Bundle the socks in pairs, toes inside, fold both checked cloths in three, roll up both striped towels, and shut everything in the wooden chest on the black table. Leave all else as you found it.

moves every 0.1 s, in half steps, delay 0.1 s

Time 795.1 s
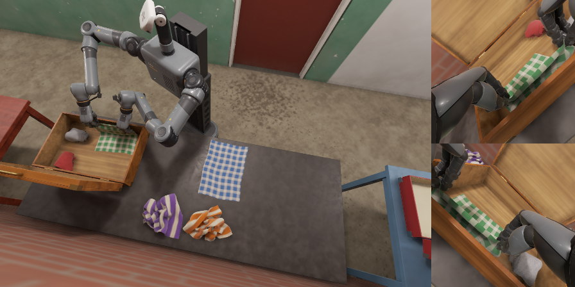C567 R319781394500600500499500400000t517539624i524551625m506550625r487547621e324711504 L367779385499600500535500594000t514460624i524448625m506449625r487452621e442721346

hold
R497500490506500499500 L503502492507500498500
R501502480514500498500 L504504485514500496500
R501504476520500498500 L505504481519500495500
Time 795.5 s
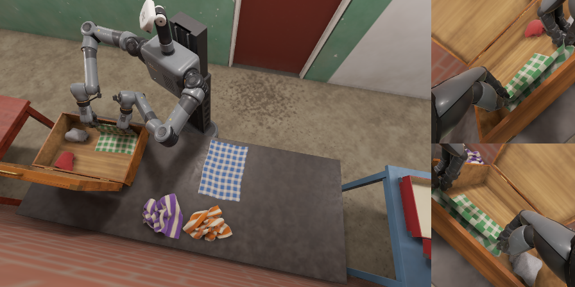C567 R319781393501600503499503400000t517539624i524551625m506550625r487547621e323713501 L368780384500600503535497594000t514460624i524448625m506449625r487452621e445721344

R501504476520500498500 L505506481519500495500
R500506477515500497500 L504510482515500497500
R498512480512500497500 L501514483511500499500
R494516482511500499500 L500516484511500499500
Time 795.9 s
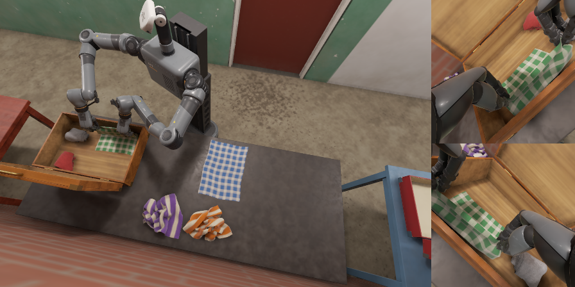C567 R320783388503599516499516401000t517539623i524551625m506550625r487547621e321717491 L368781381503599516535484592000t514460624i524448625m506449625r487452621e450722342

R495514481511500499500 L498516483511500499500
R496514479511500499500 L498516483512500497500
R496516479511500499500 L499516482511500496500
R493516479510500497500 L499516482510500497500
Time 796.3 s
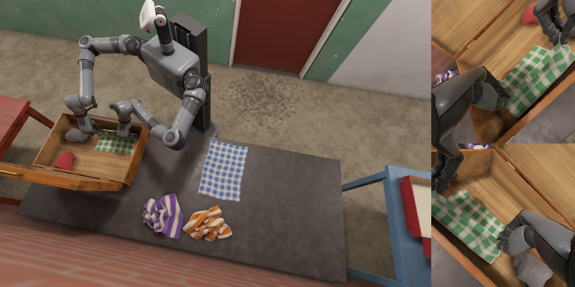C567 R319786384505597524500524403000t517539623i524551625m506550625r487547621e320721483 L368785378504597524534476591000t514460624i524448625m506449625r487452621e453724342

R495516481510500497500 L498518483511500499500
R495516481510500500500 L498518483511500499500e511500496
R495516481510500500500 L498518483511500499500
R495514481511500499500 L498516480511502499500
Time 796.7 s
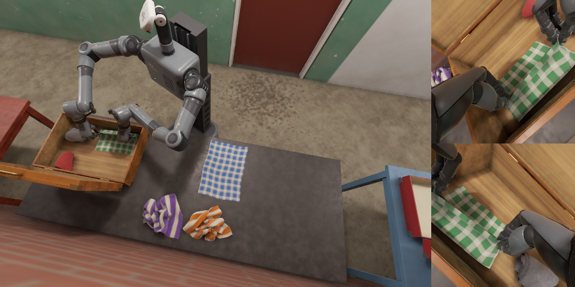C567 R318790380506595531500531405000t517539623i524551625m506550625r487547621e320724475 L367788375505595531534469589000t514460624i524448625m506449625r487452621e455725341

R495516481511500499500 L499518482511500499500
R495516481510500497500 L499516482510500497500
R495516481510500497500 L498516483510500497500
R495516481510500500500 L498518480510500497500
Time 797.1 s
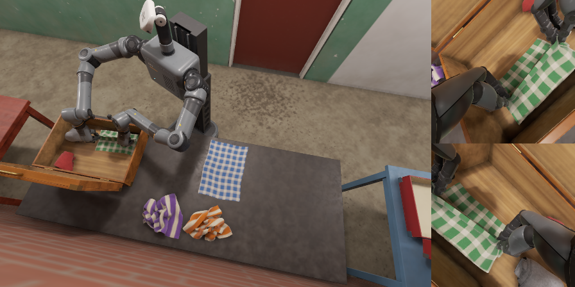C567 R317794376508592539501539408000t517539623i524551625m506550625r487547621e322726467 L367792372507592539533461586000t514460624i524448625m506449625r487452621e457726341

R497516482510500500500 L498518480511500499500
R495516483508498499500 L499516479511500499500
R495516481508498499500 L498516480510500497500
R494516482511500499500 L498516480510500497500
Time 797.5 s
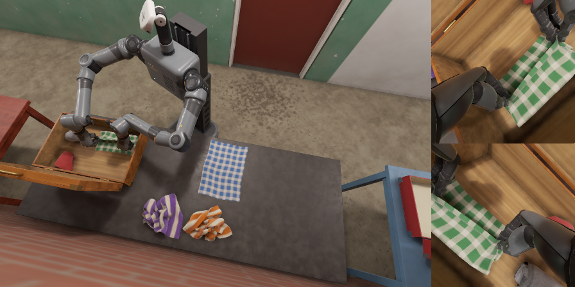C567 R317797373509589545502545411000t517539623i524551625m506550625r487547621e324728458 L366795368508589546533454583000t514460624i524448625m506448625r487452621e458728341

R494516482511500499500 L498518480511500499500
R497516482508500499500 L498518480511500499500
R497516482508500499500 L499518482510502497500
R495516483510500497500 L499516482508502499500
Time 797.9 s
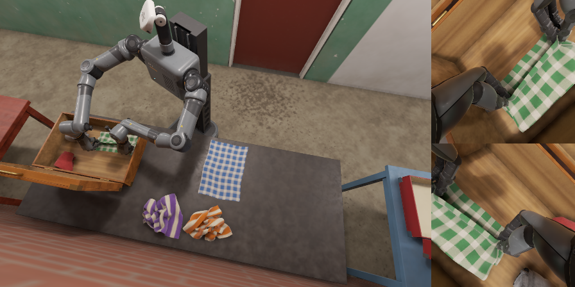C567 R316801369510585552502552415000t517539623i524551625m506550625r487547621e327729449 L365799364509585552532448579000t514460624i524448625m506448625r487452621e458730341

R495516483510500497500 L499516482508500499500
Rt506540477 L500510487
R498502496502500501500 L499504494503500500500
hold
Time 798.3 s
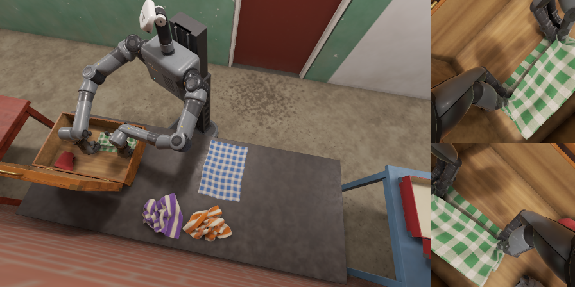C567 R316803366511582556503557418000t517539623i524551625m506550625r487547621e331730443 L365802361510582556532444576000t514460624i524448625m506448625r487452621e458731342

L502500501
hold
hold
R500484510493500502500 L502484504492500501500
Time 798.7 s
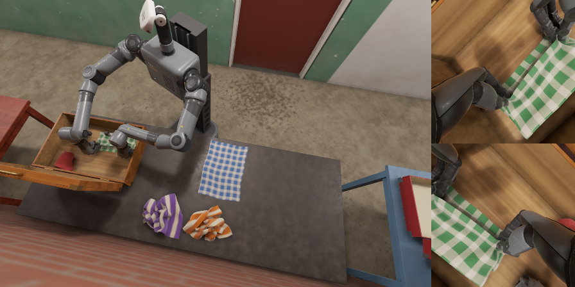C567 R316803366511582556503556418000t517539623i524551625m506550625r487547621e331730443 L365802362510582556532444576000t514460624i524448625m506448625r487452621e458731342

R499468520485500503500 L504468511485500503500
R500460526481500505500e466480572 L503460515482500503500
R503460525481500505500 L505462517482500503500
R503460525482500503500 L504462514482500503500
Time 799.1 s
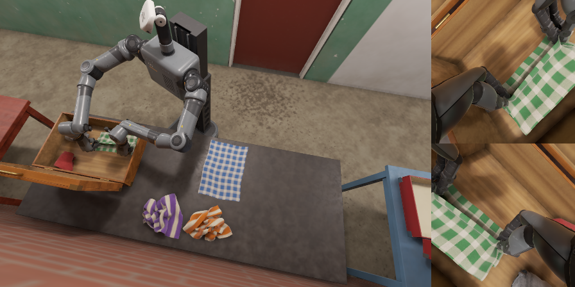C567 R316797370508588547501548412000t517539623i524551625m506550625r487547621e324727456 L365795364508588548533453582000t514460624i524448625m506448625r487452621e458727341

R503460522480500502500 L504462514482500503500e494474495
R501460524480500502500 L504462514480500502500
R503460525482500503500 L503462515480502502500
R503460525482500503500 L503462515483502502500
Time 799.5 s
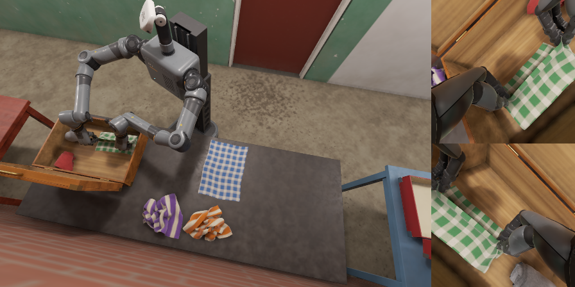C567 R317789374506594535501535406000t517539623i524551625m506550625r487547621e321723470 L366788366506594534534466588000t514460624i524448625m506448625r487452621e457722340

R503460522482500503500 L504460514483500502500
R500446513483500502500 L504448508485500503500
R496432505486500502500 L502434501485500503500
R497424500488500503500 L500426497486500502500
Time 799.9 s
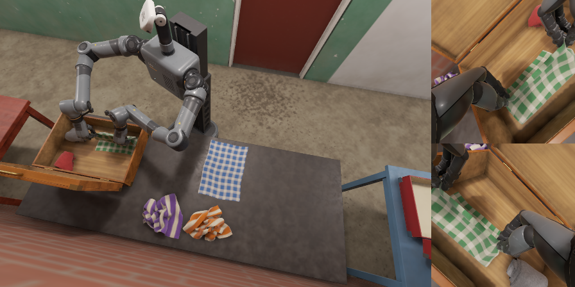C567 R317779377504597523500523403000t517539623i524551625m506550625r487547621e320719479 L366778368504597523534477591000t514460624i524448625m506448625r487452621e455718339

R498422499486500504500e497464526 L500424497486502502500e491456498
R497420500485500503500 L500424497486502502500e494454498
R497422500486500502500e500482516 L500424497486500502500e492458501
R497424500486500502500e501472521 L500424497486500502500
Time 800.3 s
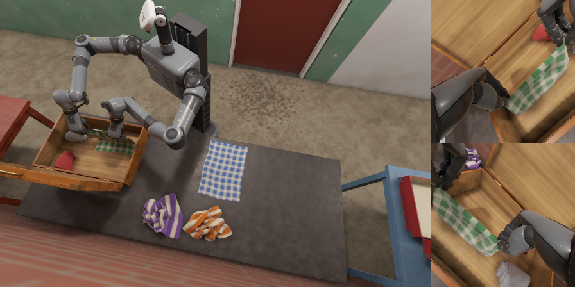C567 R317763376502599513500513401000t517539623i524551625m506550625r487547621e319713484 L366762367502599512535488593000t514460624i524448625m506449625r487452621e454709339

R498424499485500503500 L500424497486500502500
R498422499486500502500 L500426497487500500500e491452505
R497422498488500503500 L499424494489500501500e498430506
R498426486493504502500 L499426479492504501500e513434503
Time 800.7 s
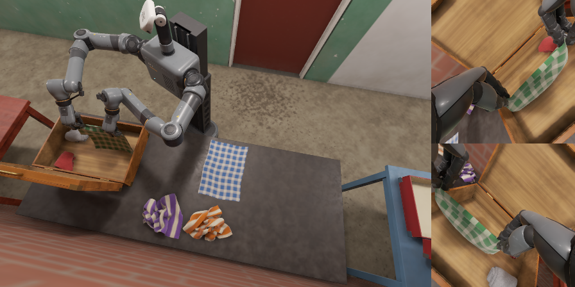C567 R317747375501600503499503400000t517539623i524551625m506550625r487547621e320707487 L365746366500600502535498594000t514460624i524448625m506449625r487452621e452698340

R501432476497506500500 L500430462497506500500
R502432466500508500500 L500434452500508500500
R503434464500508500500 L501436450500508500500
R503432464499506502500 L501434450500508500500
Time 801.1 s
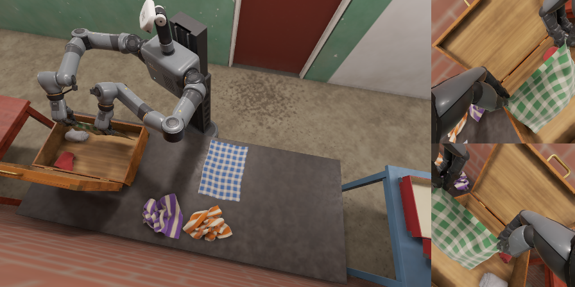C567 R317733369501600500495500400000t517539623i524551625m506550625r487547621e319704479 L365731359500600500539500592000t514460624i524448625m506449625r487452621e457691340

R502432468499508502500 L499432453500508500500
R501432470500508500500 L499432453500508500500
R502434468500508500500 L500434452500508500500
R503436467500508500500 L500434452500508500500e518474504
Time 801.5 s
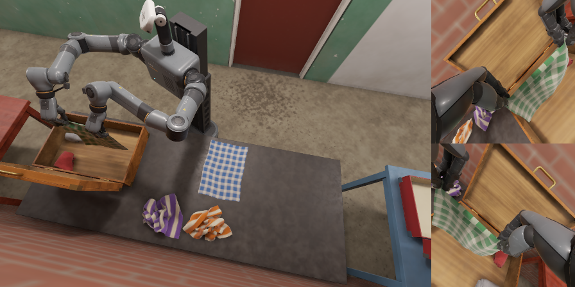C567 R317718362501600500489500401000t517539623i524551625m506550625r487547621e319701469 L365717349500600500544500590000t514460624i524448625m506449625r487452621e461687340

R502438468499506502500 L500438454500508500500
R502460481499504502500 L501458470
hold
hold
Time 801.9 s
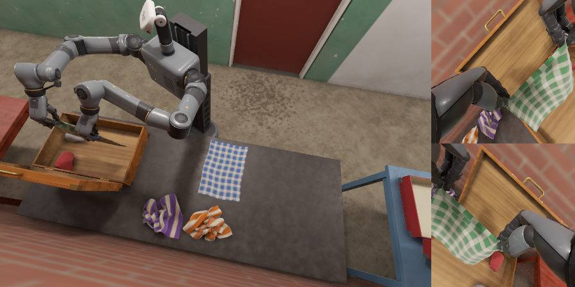C567 R318708357500600500485500401000t517539623i524551625m506550625r487547621e321697463 L365707341500600500547500588000t514460624i524448625m506449625r487452621e463684340

R496500502
hold
hold
hold
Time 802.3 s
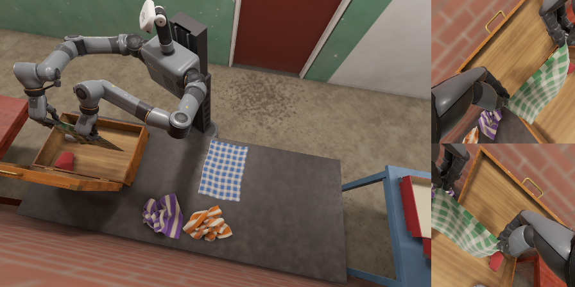C567 R318708357500600500485500401000t517539623i524551625m506550625r487547621e321697462 L365707341500600500547500588000t514460624i524448625m506449625r487452621e463684340

B500500501
B498500507
B494500520
L504498498 B488500537
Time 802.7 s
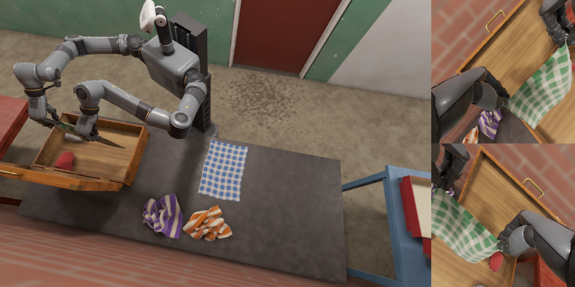C567 R319709356500600500486500401000t517539623i524551625m506550625r487547621e321697461 L366707341500600500546500589000t514460624i524448625m506449625r487452621e466684342

R507498501 L510498497 B484499552
R510496500 B481499563
L508498499 B478499570
B477498572
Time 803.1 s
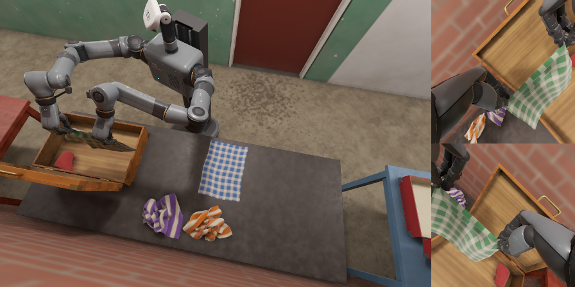C567 R342708342500600500502500400000t517539623i524551625m506550625r487547621e327697445 L390707335500600500532500595000t514460624i524448625m506449625r487452621e491684353

B477498572
B479499565
B482499554
B487499541
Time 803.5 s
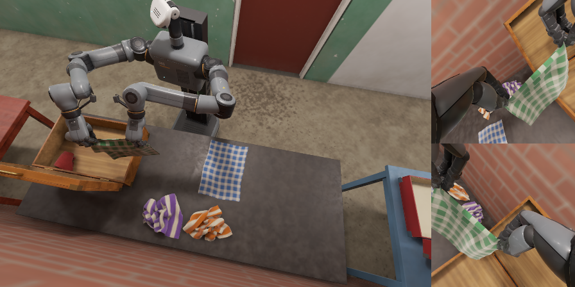C567 R373708331500600500522500402000t517540623i524551625m506550625r487547621e337697430 L422707334500600500513500599000t514459624i524448625m506449625r487452621e515684371

B492499526
R490502500 L495502496
L494502498
R492502501
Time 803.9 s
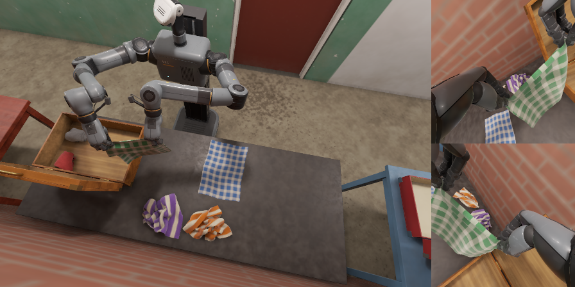C567 R383708329500600500528500404000t517540623i524551625m506550625r487547621e340697426 L432707335500600500506500600000t514459624i524448625m506449625r487452621e521684376

hold
hold
hold
hold
